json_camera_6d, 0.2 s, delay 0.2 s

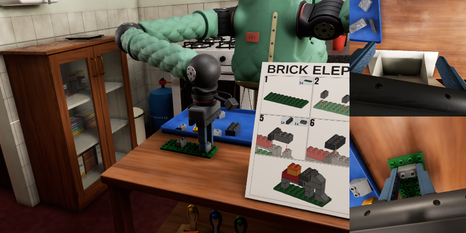R 89 77 867, 7 94 34, -49 33 -80, 30. L 489 -213 730, 7 94 34, 80 15 -58, 110. Camera 400, -7 -94 -34
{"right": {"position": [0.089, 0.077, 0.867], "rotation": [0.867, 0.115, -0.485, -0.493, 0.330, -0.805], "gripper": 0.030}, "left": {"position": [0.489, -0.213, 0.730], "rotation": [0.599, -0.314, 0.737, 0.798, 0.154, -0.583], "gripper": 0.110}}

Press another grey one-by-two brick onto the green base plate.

{"right": {"position": [0.089, 0.078, 0.867], "rotation": [0.867, 0.115, -0.484, -0.493, 0.330, -0.805], "gripper": 0.045}, "left": {"position": [0.489, -0.214, 0.731], "rotation": [0.599, -0.312, 0.737, 0.798, 0.153, -0.584], "gripper": 0.110}}
